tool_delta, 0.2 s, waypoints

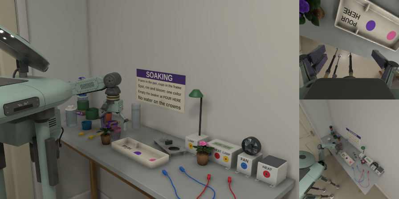R -176 458 1316, 0 100 0, 90 0 -44, 120. Base. Camera 603, 0 23 97, 100 0 0

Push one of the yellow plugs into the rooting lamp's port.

R505489498500500493460
